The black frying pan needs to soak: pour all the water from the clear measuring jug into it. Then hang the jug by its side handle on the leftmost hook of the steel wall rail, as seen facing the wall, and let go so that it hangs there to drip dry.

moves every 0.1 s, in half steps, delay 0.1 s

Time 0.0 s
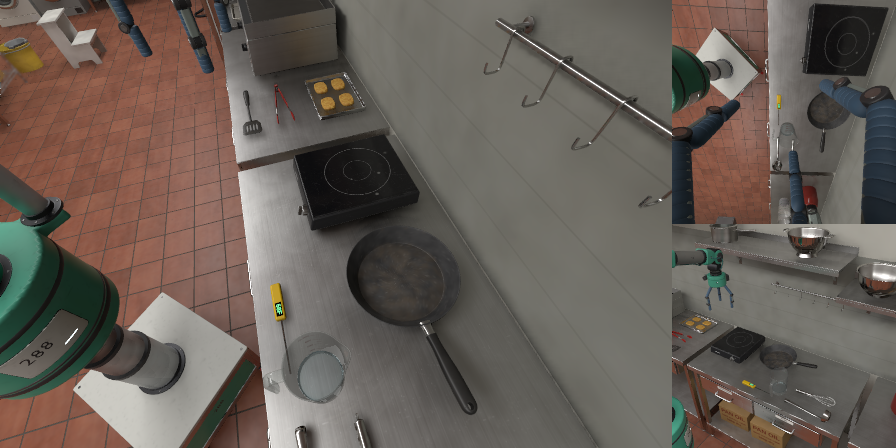C554 R445549365500600500549500587128e329453318

hold
R500502498500498500500
R500506496498496502492
R499520486493486507500
R500538472489474513489
R502558458484462519500
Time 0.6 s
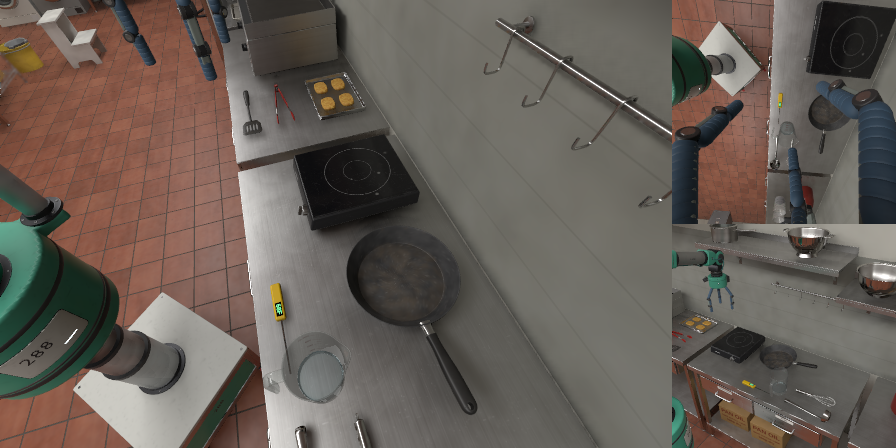C554 R445555361494600494536508593110e332454320

R501574448482454522488
R501582444478448524500
R499584440476446526489
R501584440476446526500
R501584440478446526488
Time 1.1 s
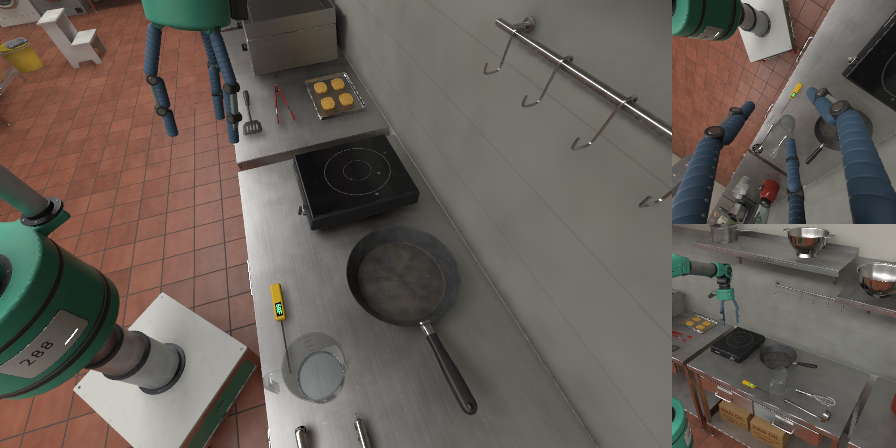C554 R446575347481594471490527596090e348461325

R503586438476446526500
R503588438476446524489
R504590436476444524500
R504590434476444526488
R506592434476444526500
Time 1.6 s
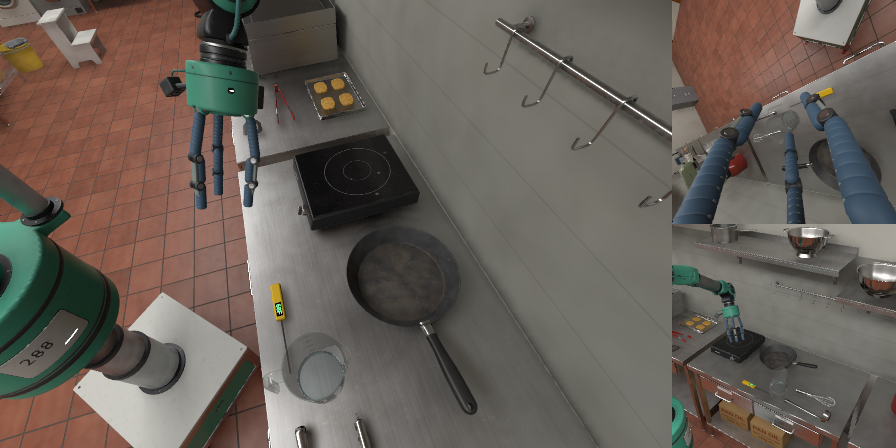C554 R446598330481580443439536571059e361469332

R508598434478444524489
R506598432478444524500
R506600430478444524495
R508604430478444522500
R510602431478448520500
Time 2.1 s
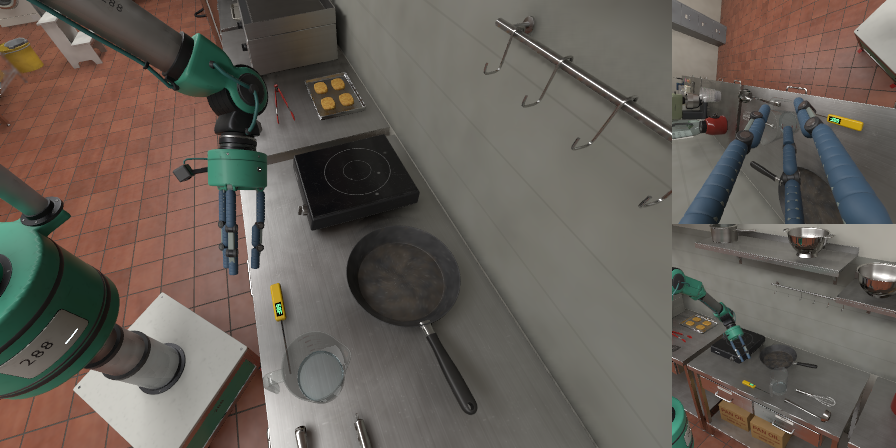C554 R449625312498564423407526524044e373481337

R510602435480450520500
R511602439482454521500
R509592443484458517500
R511584449487464513500
R509568461491472511500
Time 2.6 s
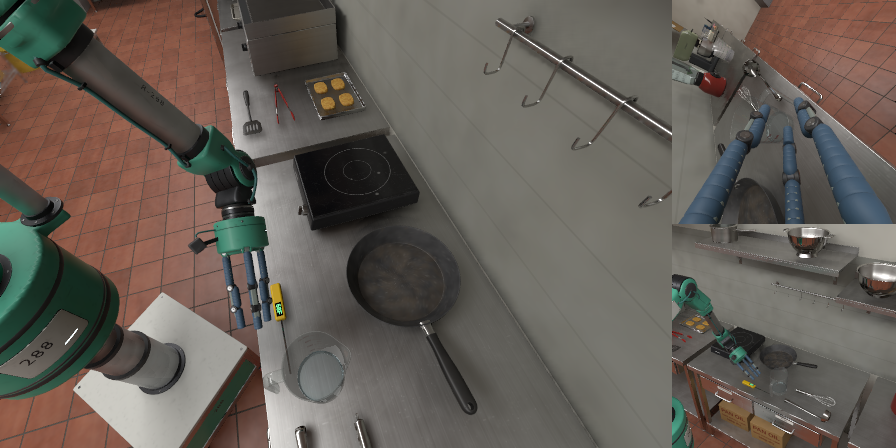C554 R451650296518552416402509484044e386496339

R506552472493480507500
R504530482496486504500
R503516492
hold
R500502498
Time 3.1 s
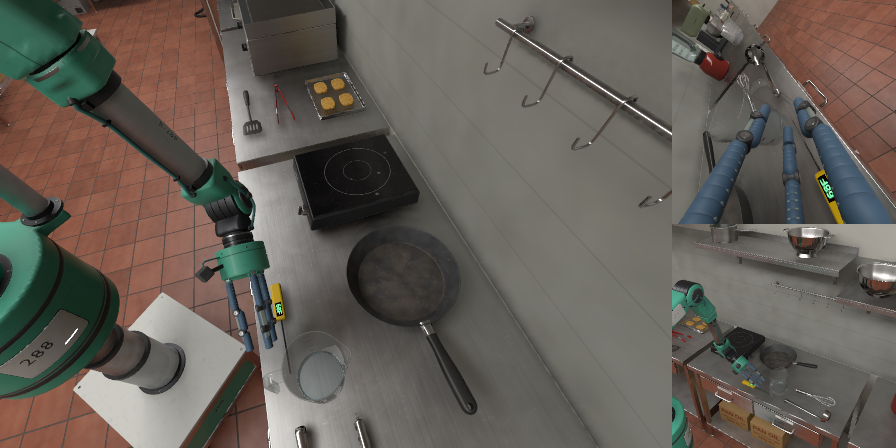C554 R453658291524550417404504474044e391502338

R500500500500498500500
hold
hold
R500502496
R503506488
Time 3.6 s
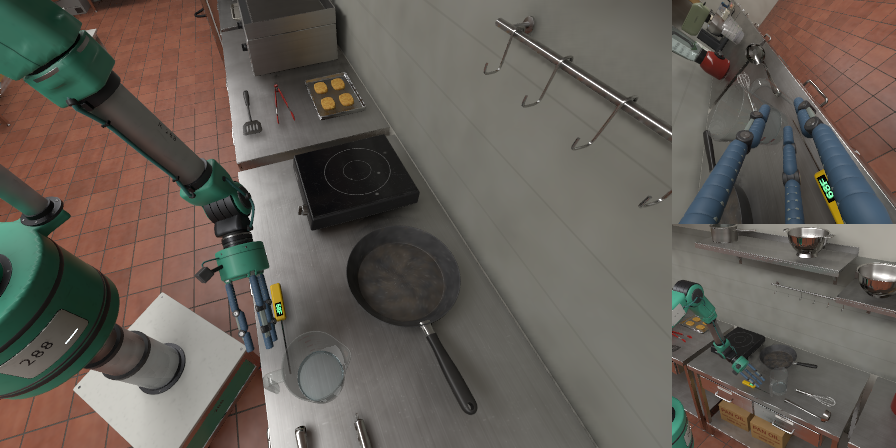C554 R453658291525550417404504473044e391502338

R508514477
R513524461
R516530451
R516528451
R516526455
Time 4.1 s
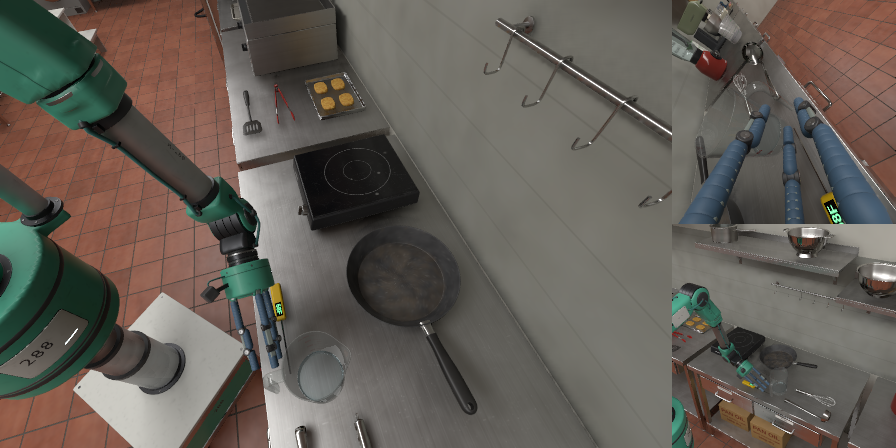C554 R456665280525550417404504474044e396507332

R514526457
R511522461
R509518467
R506514478
R503508488
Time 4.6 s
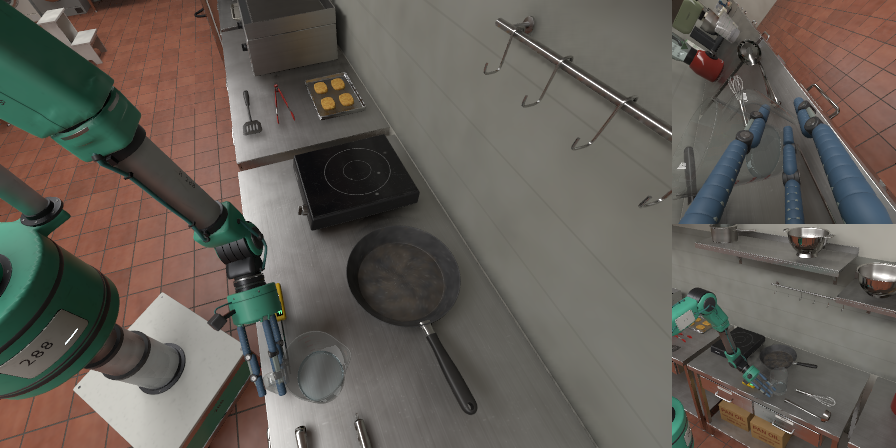C554 R459670271525550417404504473044e400512326

R503502494
hold
hold
R500498502500500500460
R498498500500500500460
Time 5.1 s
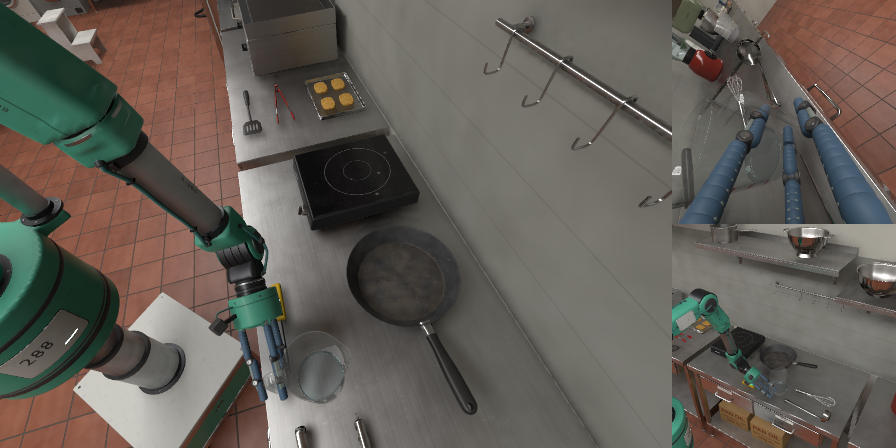C554 R459670271525550417404504473044e401512325

R500500500500500500460
R500500500
hold
R500498500500500500468
hold
